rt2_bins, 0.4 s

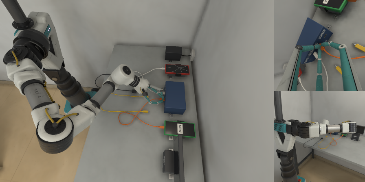R 689 -255 53, 73 -11 -67, -67 9 -74, 6, tips 0 1 197, 11 7 198, -12 8 198. Base. Camera 553 -658 781, -1 54 -84, 100 -3 -3

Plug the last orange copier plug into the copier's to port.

0 119 129 128 128 128 128 241 128 124 128 142 134 132 114 133 132 128 128 128
